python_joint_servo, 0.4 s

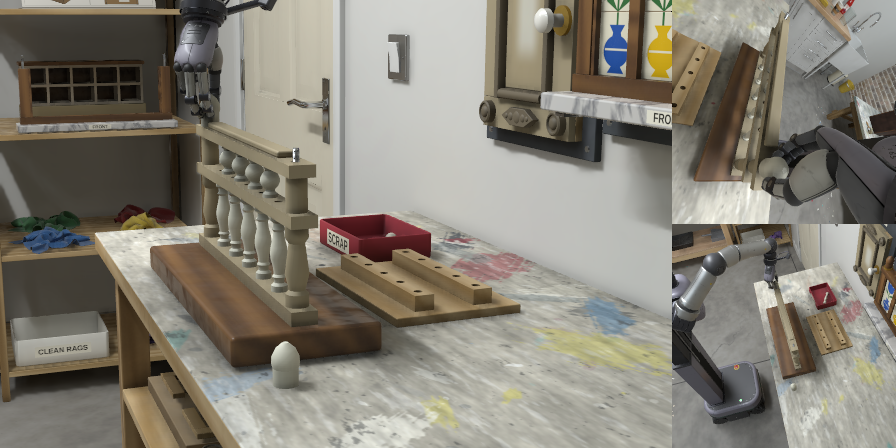R joints 134 -15 26 62 -16 -89 161, 513 33 238, 19 24 -95, -59 -75 -31, 23, tips 13 20 104, 20 56 106, 5 56 105, -8 36 47. Torso joints 828. Base. Camera 162 -1399 364, 35 92 -20, 94 -35 0
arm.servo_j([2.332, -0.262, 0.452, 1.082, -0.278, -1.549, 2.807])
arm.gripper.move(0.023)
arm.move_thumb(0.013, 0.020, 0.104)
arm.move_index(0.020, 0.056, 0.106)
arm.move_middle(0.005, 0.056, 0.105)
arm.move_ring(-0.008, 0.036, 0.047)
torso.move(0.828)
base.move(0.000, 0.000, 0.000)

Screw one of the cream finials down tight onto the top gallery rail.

arm.servo_j([2.407, -0.182, 0.562, 1.269, -0.547, -1.362, 2.244])
arm.gripper.move(0.034)
arm.move_thumb(0.013, 0.015, 0.104)
arm.move_index(0.020, 0.062, 0.106)
arm.move_middle(0.005, 0.063, 0.106)
arm.move_ring(-0.008, 0.035, 0.049)
